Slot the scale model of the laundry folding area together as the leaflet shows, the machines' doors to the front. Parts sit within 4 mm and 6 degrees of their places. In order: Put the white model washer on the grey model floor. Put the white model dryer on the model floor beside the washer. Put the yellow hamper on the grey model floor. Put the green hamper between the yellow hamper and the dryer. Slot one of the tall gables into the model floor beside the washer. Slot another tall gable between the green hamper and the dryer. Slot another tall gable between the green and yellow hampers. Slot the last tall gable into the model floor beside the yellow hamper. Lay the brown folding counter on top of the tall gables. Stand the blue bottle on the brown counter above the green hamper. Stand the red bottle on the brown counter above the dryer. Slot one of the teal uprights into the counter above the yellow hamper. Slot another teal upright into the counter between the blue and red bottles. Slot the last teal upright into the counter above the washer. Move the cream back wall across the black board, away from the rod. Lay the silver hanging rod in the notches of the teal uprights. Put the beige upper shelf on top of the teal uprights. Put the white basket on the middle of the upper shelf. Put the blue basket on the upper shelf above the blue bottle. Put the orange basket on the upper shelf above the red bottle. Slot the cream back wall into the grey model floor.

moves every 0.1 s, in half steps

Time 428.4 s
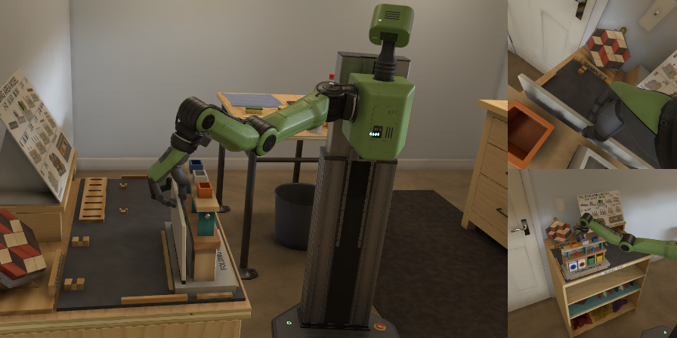C520 R463632552525597506407525473003t517526626i521544617m504544615r490540567e510605615

R502492501
hold
hold
hold
R500500500
R500506500e498508499
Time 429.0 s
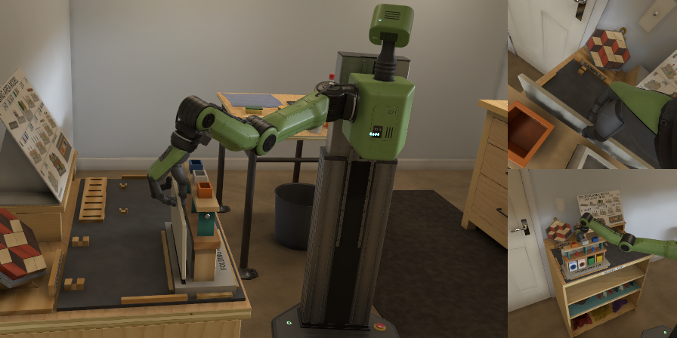C520 R463632552525597506407525473003t517526626i521544617m504544615r490540567e510604615

R502516501e500518500
R502522501e500524500
R502514501e500518500
Re500506500
hold
